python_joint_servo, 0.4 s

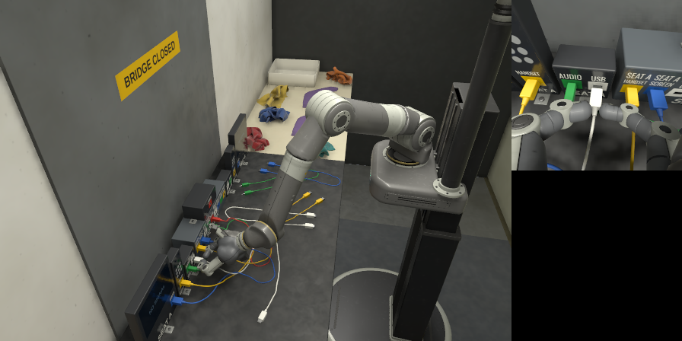R joints -46 60 -2 97 70 -42 76, 669 398 52, 80 5 -60, 7 -100 1, 9, tips 0 -19 159, 30 126 155, 0 13 160, -30 126 155. Torso joints 868. Camera 226 1206 1047, 24 -78 -58, -96 -27 -3
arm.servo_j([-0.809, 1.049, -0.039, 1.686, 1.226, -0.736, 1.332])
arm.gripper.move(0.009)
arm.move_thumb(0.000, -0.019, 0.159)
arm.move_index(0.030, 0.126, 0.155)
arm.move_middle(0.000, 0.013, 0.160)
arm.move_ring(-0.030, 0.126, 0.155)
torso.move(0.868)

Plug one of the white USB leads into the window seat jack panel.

arm.servo_j([-0.793, 1.068, -0.048, 1.638, 1.230, -0.709, 1.295])
arm.gripper.move(0.000)
arm.move_thumb(0.000, -0.005, 0.151)
arm.move_index(0.030, 0.127, 0.156)
arm.move_middle(0.000, -0.007, 0.149)
